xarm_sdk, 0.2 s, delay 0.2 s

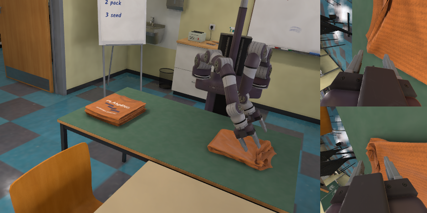R 579 145 91, 16 58 -80, -22 -77 -60, 60. L 387 203 94, 18 58 -79, -22 -77 -61, 60. Base. Camera 1886 -152 820, -90 -15 -41, -20 97 10
right.set_servo_cartesian([578.8, 145.2, 91.1, -143.0, 0.3, -16.0])
right.set_gripper_position(543)
left.set_servo_cartesian([386.7, 203.5, 94.3, -142.6, -0.7, -16.3])
left.set_gripper_position(543)
base.move(0.0, 0.0, 0.0)

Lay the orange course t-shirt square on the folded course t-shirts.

right.set_servo_cartesian([578.6, 144.8, 91.1, -143.0, 0.4, -16.0])
left.set_servo_cartesian([386.7, 203.0, 94.5, -142.6, -0.7, -16.3])
base.move(-32.9, -111.4, -0.1)
